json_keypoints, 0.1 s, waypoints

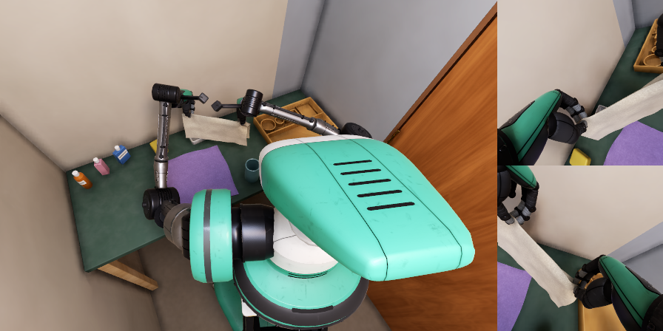R 503 115 220, 0 0 -100, 100 2 0, 0, tips 16 42 122, 24 57 125, 6 56 124, -11 43 56, -22 42 51. L 545 313 220, 0 0 -100, -99 12 0, 1, tips 17 -42 122, 24 -59 125, 6 -57 124, -10 -43 56, -22 -42 51. Base. Camera -134 162 940, 52 -7 -85, -6 -100 4
{"right": {"points": [503.1, 114.4, 339.9, 493.3, 114.6, 219.9, 513.3, 115.0, 220.0], "thumb": [15.6, 42.2, 122.4], "index": [24.0, 57.3, 125.2], "middle": [6.3, 56.2, 124.4], "ring": [-10.5, 43.1, 55.8], "little": [-22.0, 41.9, 50.9]}, "left": {"points": [544.4, 313.1, 340.0, 534.6, 313.8, 220.0, 555.1, 311.3, 220.1], "thumb": [17.3, -41.9, 121.9], "index": [23.7, -58.6, 125.0], "middle": [5.7, -56.6, 124.1], "ring": [-10.0, -42.8, 55.8], "little": [-22.0, -42.0, 51.0]}, "base": [0.0, 0.0, 0.000]}

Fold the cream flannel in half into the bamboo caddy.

{"right": {"points": [501.3, 114.4, 340.1, 493.0, 114.2, 220.0, 513.0, 114.6, 220.3], "thumb": [16.3, 51.3, 119.1], "index": [22.1, 50.7, 123.1], "middle": [5.6, 51.4, 122.1], "ring": [-10.7, 43.4, 55.6], "little": [-21.3, 40.8, 52.0]}, "left": {"points": [545.1, 312.5, 339.4, 535.0, 314.0, 219.4, 554.8, 311.3, 219.4], "thumb": [16.3, -50.1, 118.9], "index": [22.6, -52.1, 122.8], "middle": [5.6, -52.1, 122.0], "ring": [-10.2, -43.0, 55.4], "little": [-21.2, -41.1, 50.9]}, "base": [-0.1, -0.3, -0.002]}
